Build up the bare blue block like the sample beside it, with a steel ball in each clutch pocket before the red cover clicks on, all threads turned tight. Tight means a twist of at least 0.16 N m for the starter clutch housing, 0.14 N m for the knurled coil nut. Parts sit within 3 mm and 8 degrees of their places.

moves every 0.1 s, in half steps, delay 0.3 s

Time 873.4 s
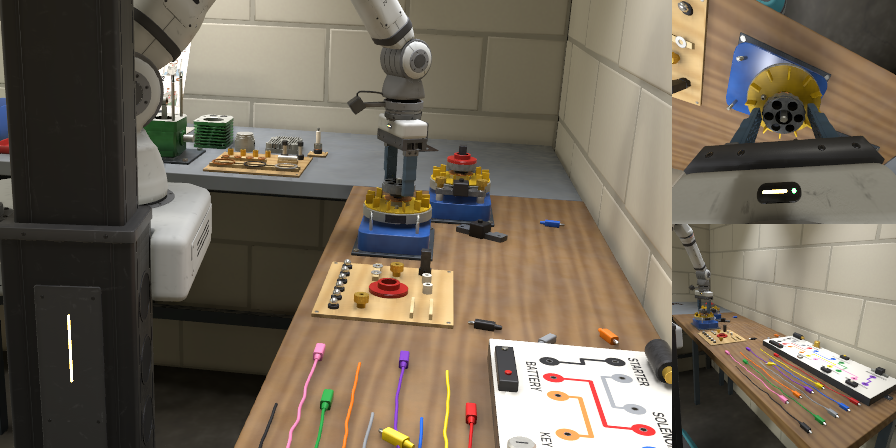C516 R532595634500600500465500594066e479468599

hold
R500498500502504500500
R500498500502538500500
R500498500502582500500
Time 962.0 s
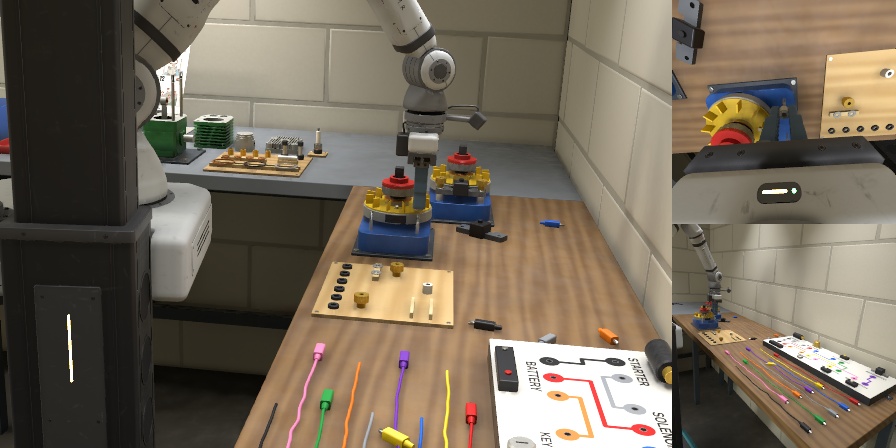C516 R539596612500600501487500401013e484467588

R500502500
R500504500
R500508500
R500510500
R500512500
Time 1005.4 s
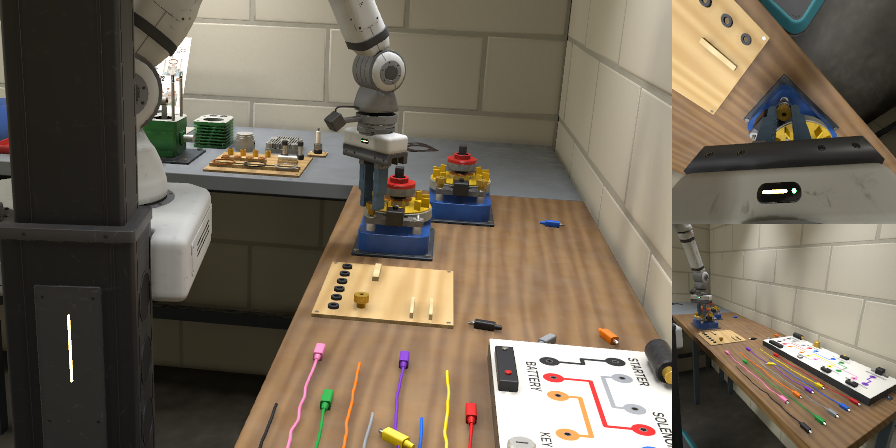C516 R520598614500600500435500576019e475462590

hold
hold
R500500500500498500500
R500502500500464500500
R500502500500418500500
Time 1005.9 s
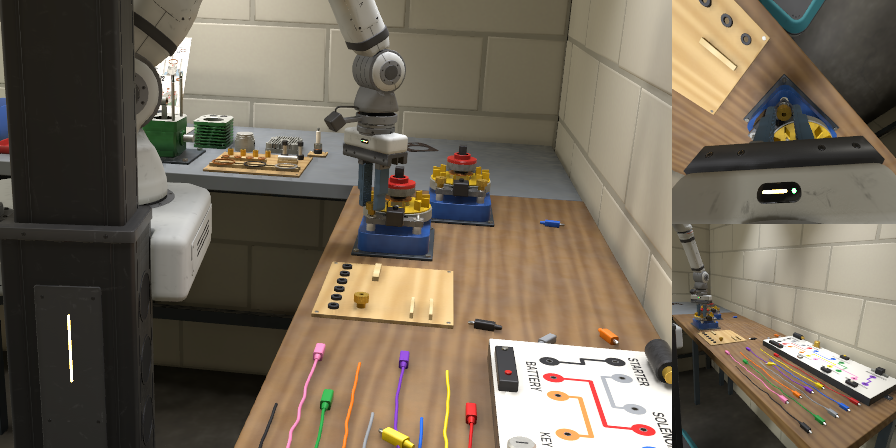C516 R520598614500600500435500576024e475462590

R500502500500388500500
R500500500500380500500
R500500500500380500500
R500500500500380500500
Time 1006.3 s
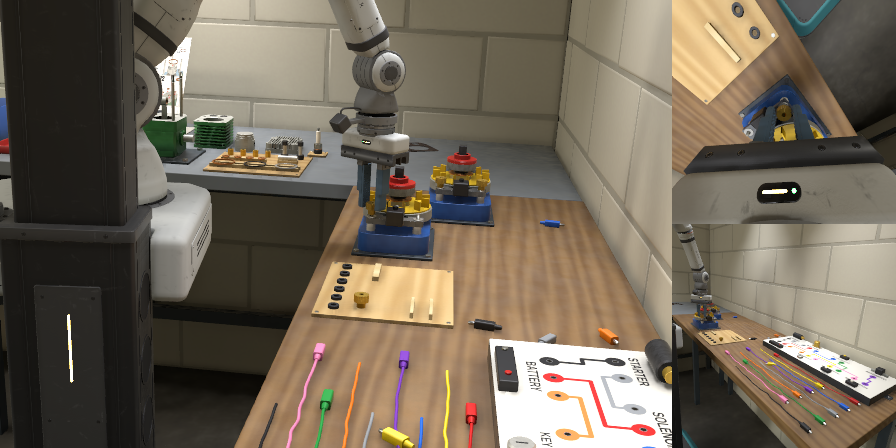C516 R520598614500600500412500548024e475462590

R500500500500380500500
R500500500500380500500
R500500500500380500500
R500500500500380500500
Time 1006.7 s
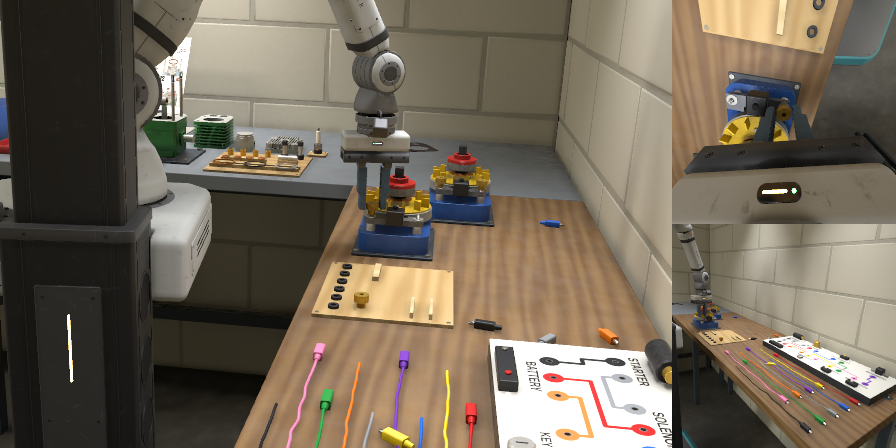C516 R520598614501600500405501468024e475462590

R500500500500378500500
R500500500500378500500
R500500500500380500500
R500500500498380500500
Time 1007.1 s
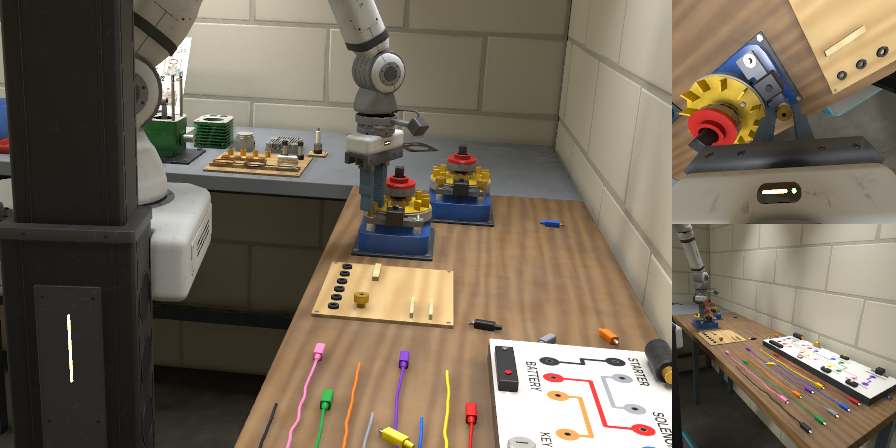C516 R520598614501600501460501409024e475462590

R500500500498380500500
R500500500500380500500
R500500500500380500500
R500498500500378500500
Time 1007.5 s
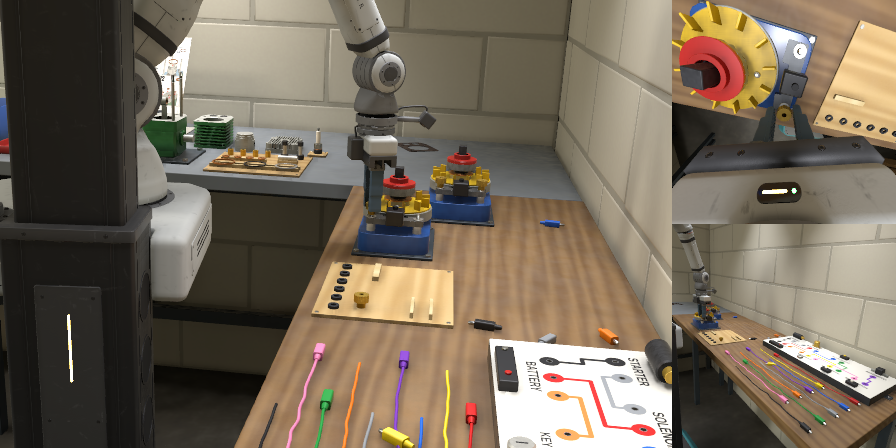C516 R520598614500600500541500409024e475462590

R498498500500378500500
R500500500500380500500
R500500498500380500500
R500500500500380500500
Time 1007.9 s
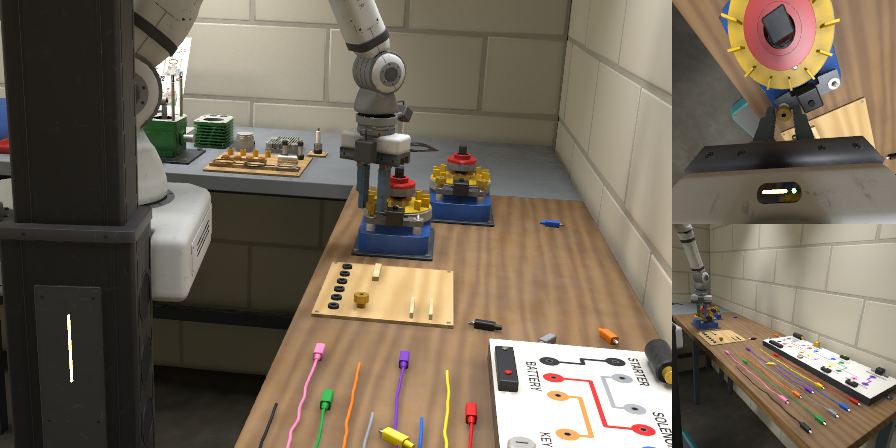C516 R520598615500600501595500469024e475462590

R500500500500380500500
R500500500500380498500
R500500500500378498500
R500498500500378500500
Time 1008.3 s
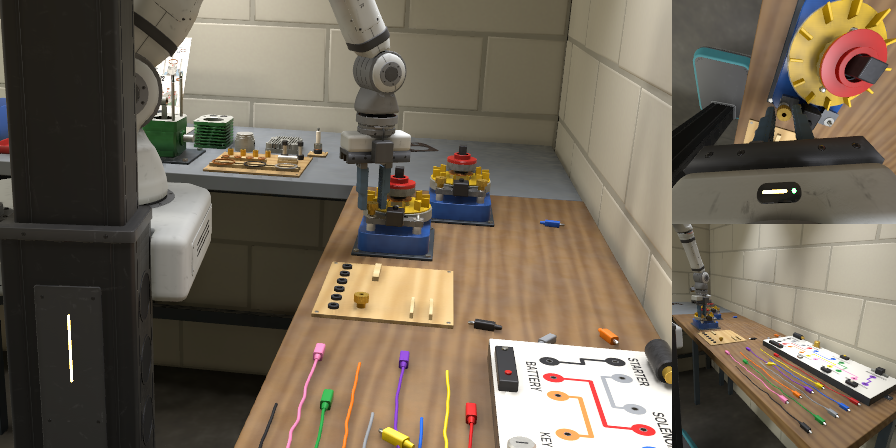C516 R519598614500600501587500549024e475462590

R500500500500380500500
R500500500500384500500
R500500500500416500500
R500500500500460500500
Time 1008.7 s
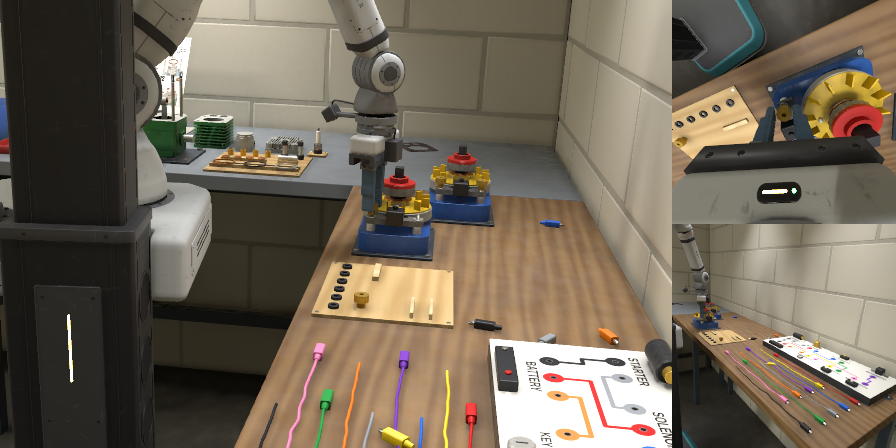C516 R520598614500600500522500598024e475462590

R500500500
hold
hold
R500500500500500500475
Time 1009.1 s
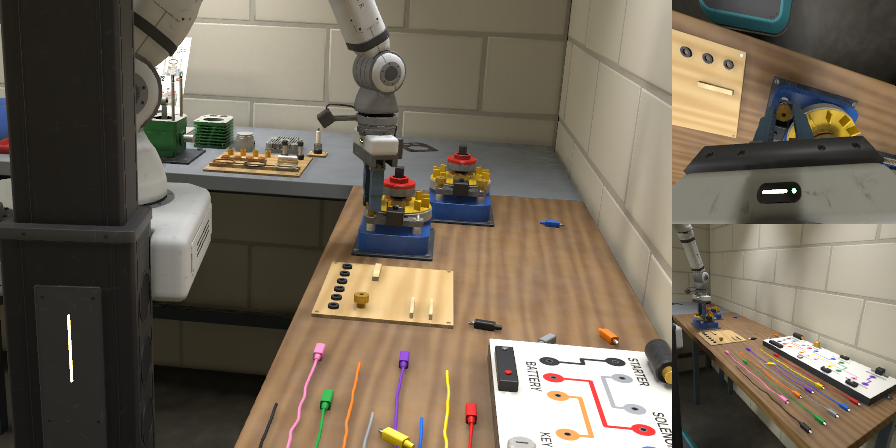C516 R520598614500600501475499597024e475462590

hold
hold
hold
hold
hold
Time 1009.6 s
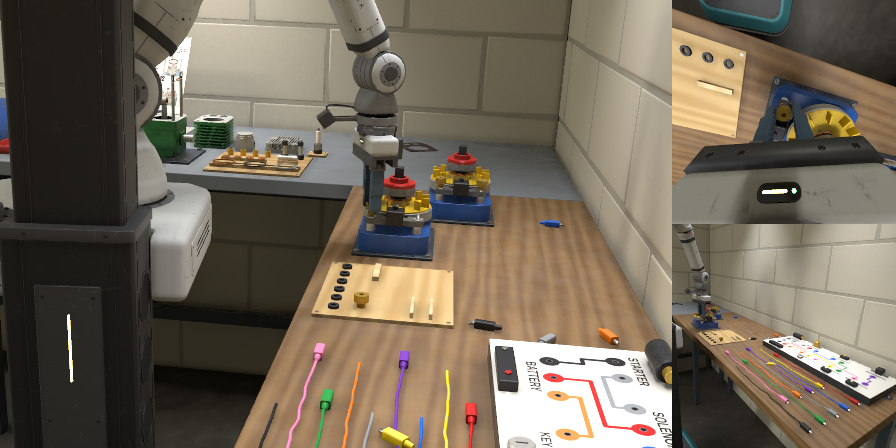C516 R520598614500600501475499597020e475462590

R500500500500518500500
R500500500500560500500
R500500500500600500500
R500500500500618500500
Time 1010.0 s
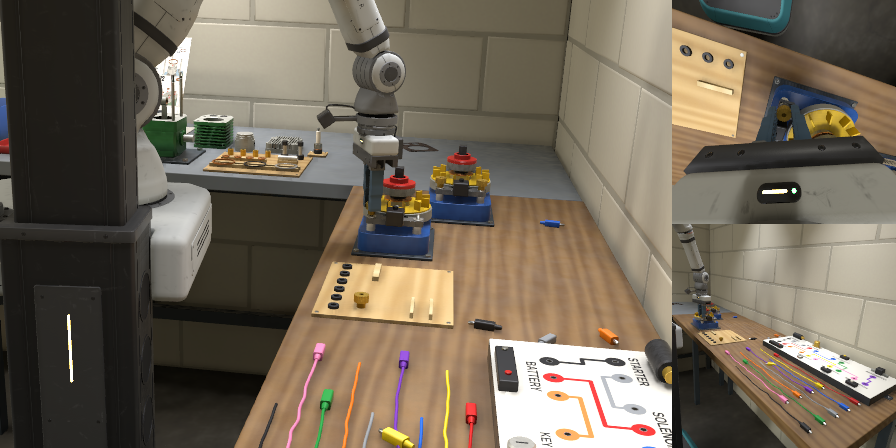C516 R520598614500600501478499598019e475462590

R500500500500620500500
R500500500500620500500
R500500500500620500500
R500500500500620500500
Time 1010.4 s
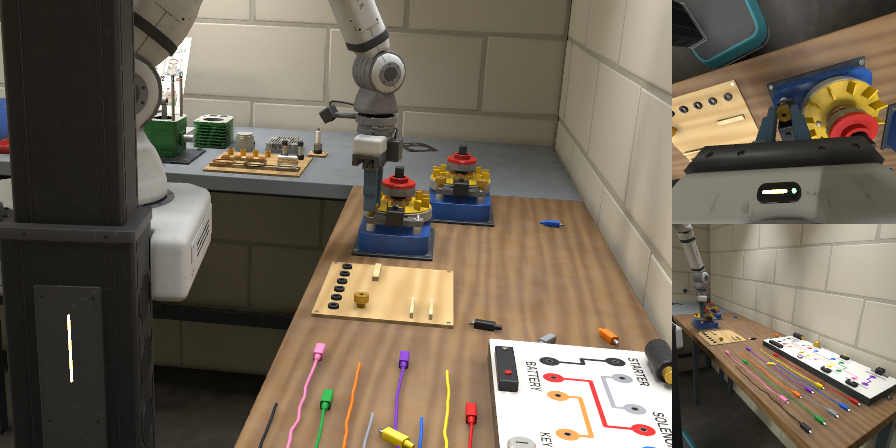C516 R520598614500600501550499587019e475462590

R500500500500620500500
R500500500500622500500
R500500500500622500500
R500500500500620500500
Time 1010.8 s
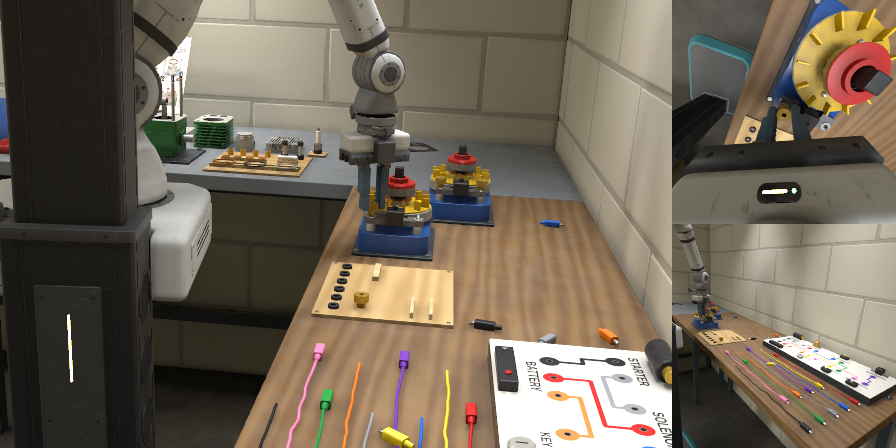C516 R520598614501600500597499522019e475462590

R500500500500620500500
R500500500502620500500
R500500500502622500500
R500500500500622500500
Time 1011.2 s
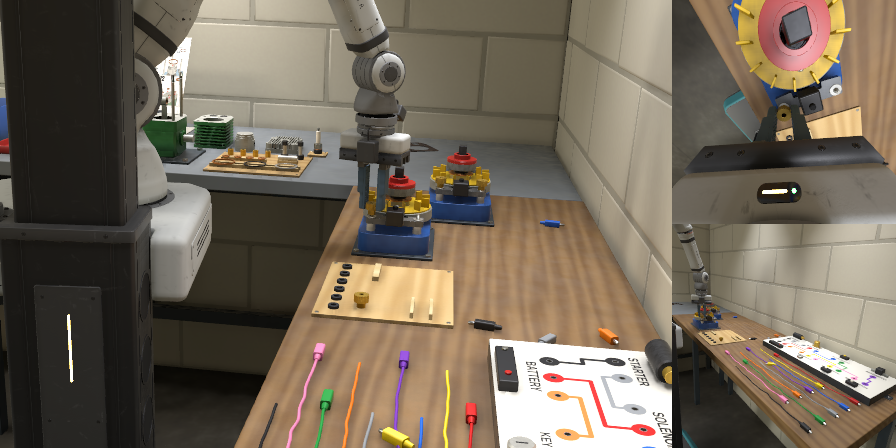C516 R520598614500600500582500443019e475462590

R500500500500620500500
R500500500502620500500
R500500500502620500500
R500500500500622500500
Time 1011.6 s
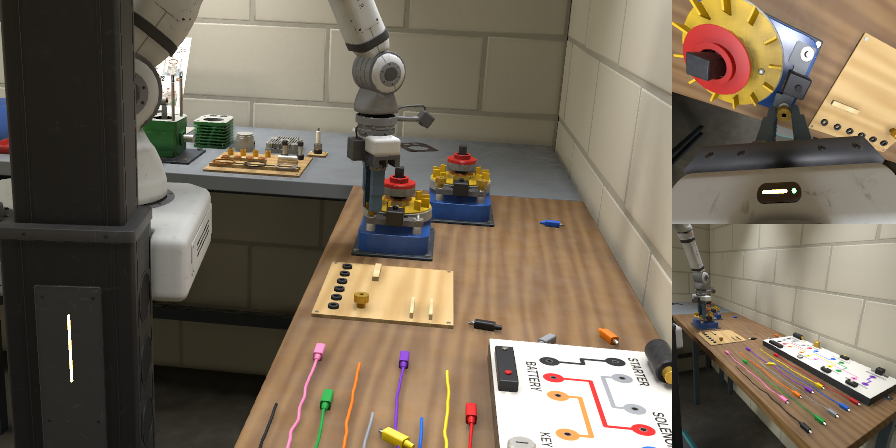C516 R520598614500600500513500401019e475462590

R500500500500622500500
R500500500502620500500
R500500500502620500500
R500500500500620500500
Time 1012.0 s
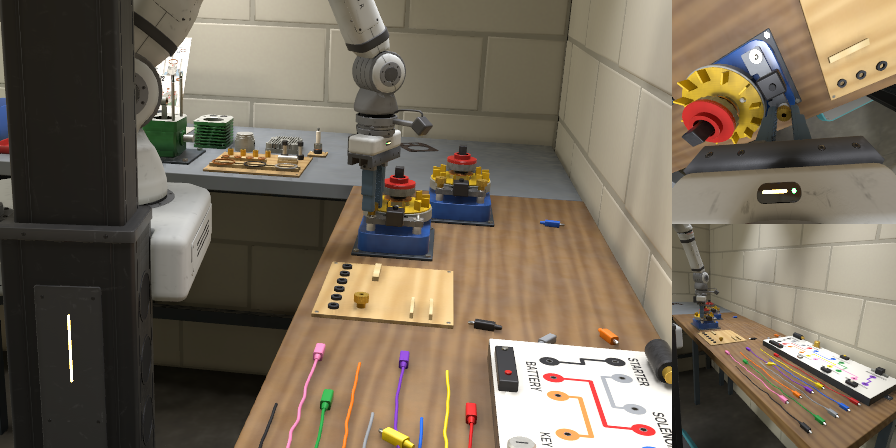C516 R520599614500600500435500424019e475462590

R500500500500622500500
R500500500500622500500
R500500500500620500500
R500500500500620500500
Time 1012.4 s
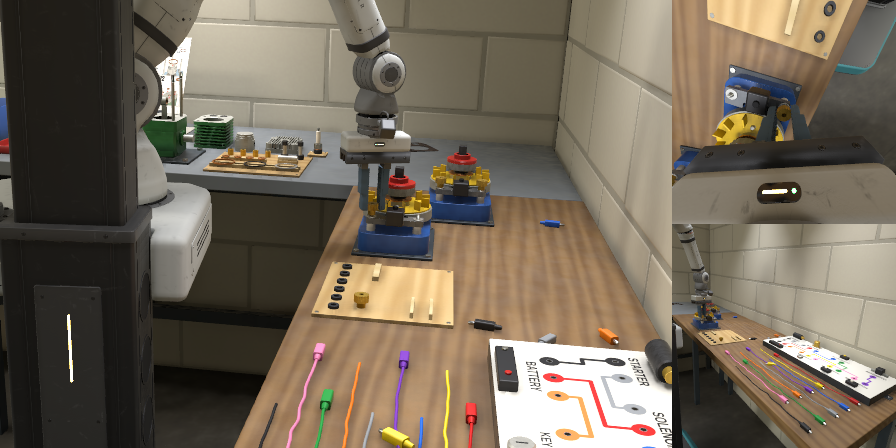C516 R520599614500600500400500497019e475462590

R500500500500604500500
R500500500500562500500
hold
hold
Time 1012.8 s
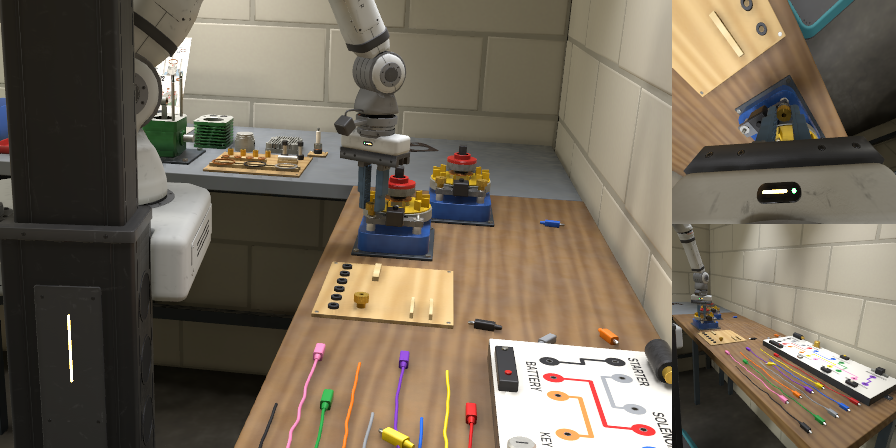C516 R520599614500600500428500569019e475462590

R500500500500500500510
R500500500500500500505
hold
hold
R500500500500496500500
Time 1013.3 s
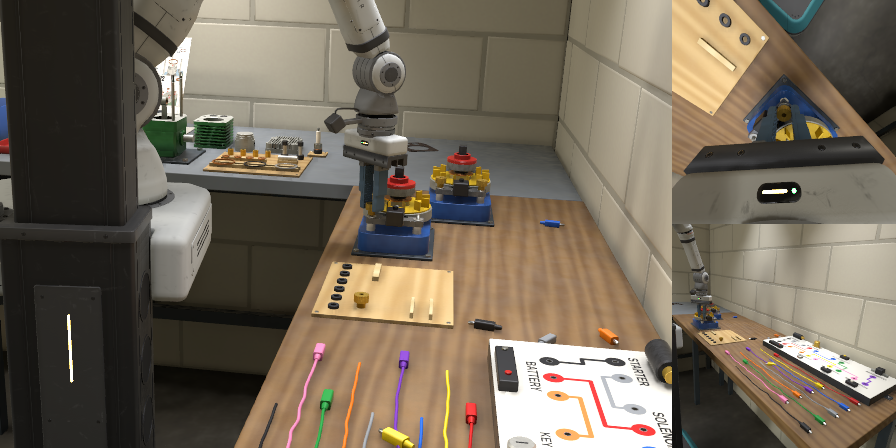C516 R520599614500600500435500576019e475462590

R500498500500462500500
R500498500500418500500
R500500500500388500500
R500500500500380500500
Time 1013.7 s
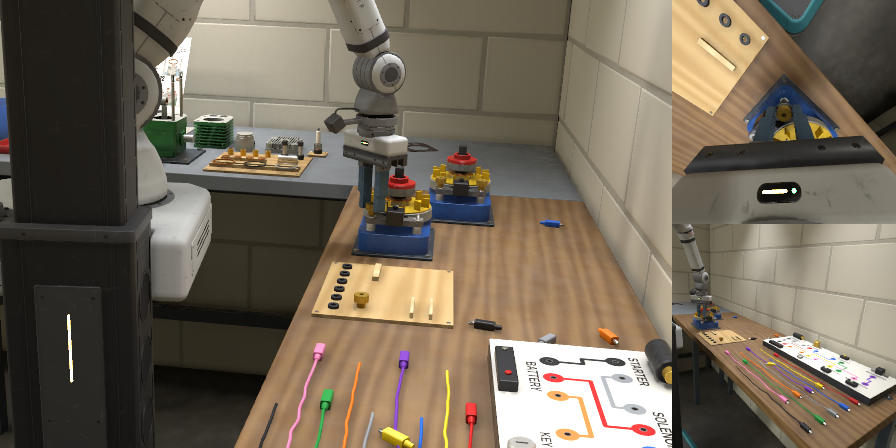C516 R520599614500600500433500574024e475462590

R500500500500380500500
R500500500500380500500
R500500500500380500500
R500500500500380500500
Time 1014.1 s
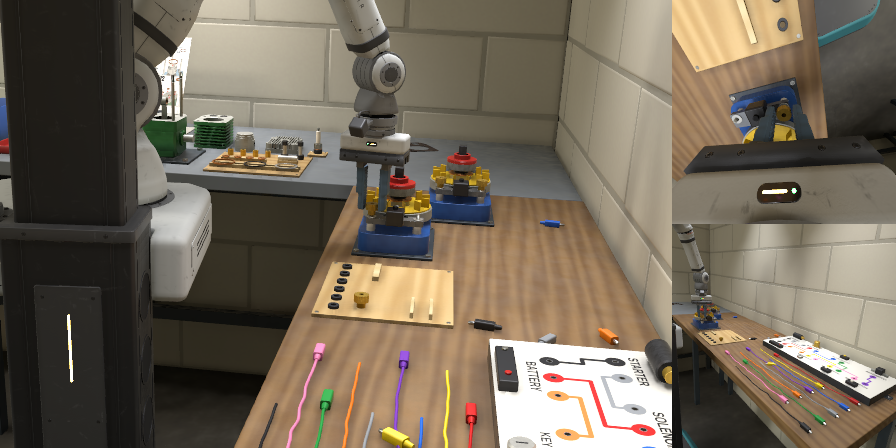C516 R520599614500600500400500509024e475462590

R500498500500380500500
R500500500500378500500
R500500500500378500500
R500500500500380500500
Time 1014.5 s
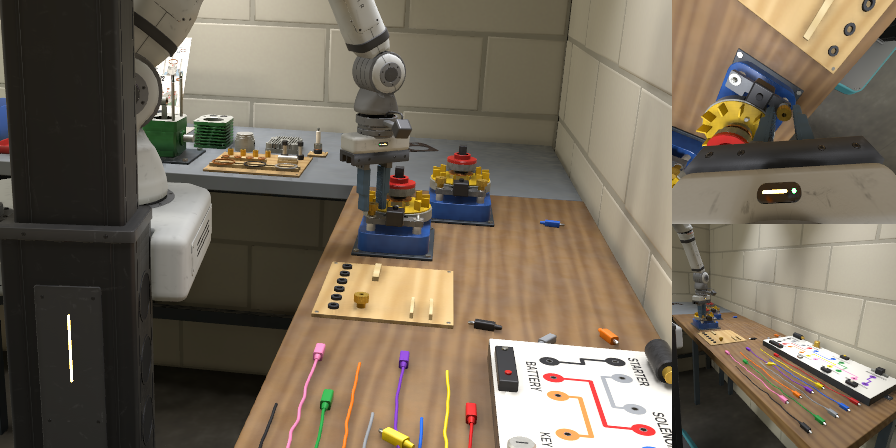C516 R520599614500600500426501433024e475462590

R500500500500380500500
R500500500500380500500
R500500500500380500500
R500498500500380500500
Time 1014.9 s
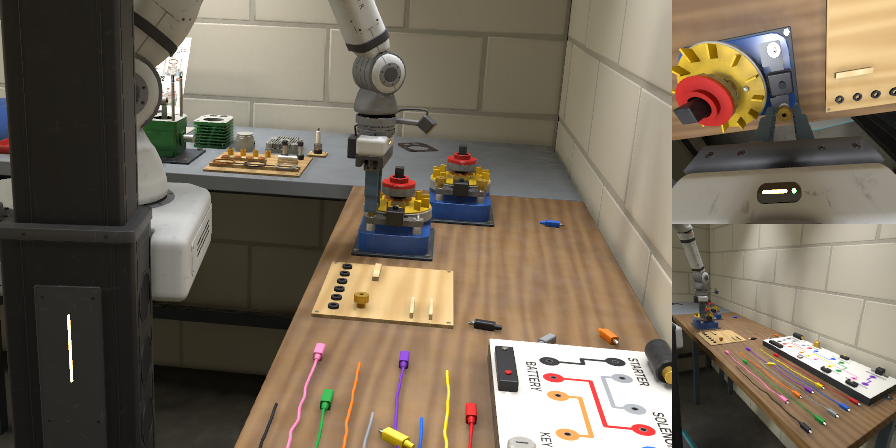C516 R520599614500600501500501400024e475462590

R498498500500378500500
R500500500500378500500
R500500500498380500500
R500500500498380498500
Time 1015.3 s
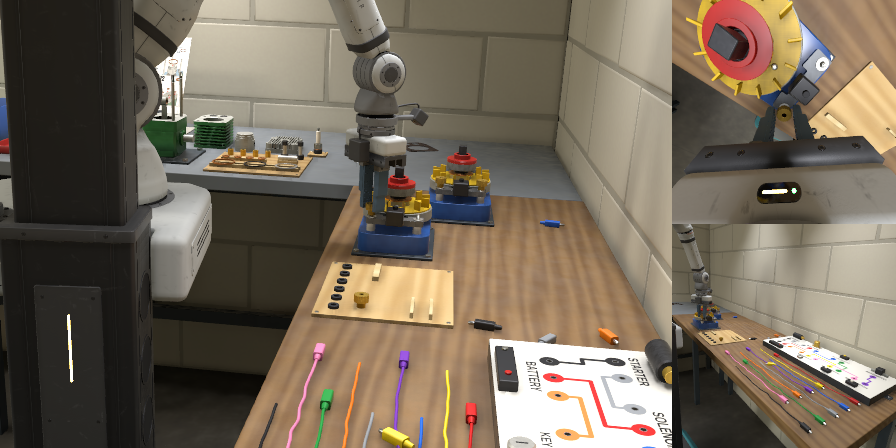C516 R520598614500600501574501433024e475462590

R500500500500380498500
R500500500500380500500
R500500498500380502500
R500500500500378500500
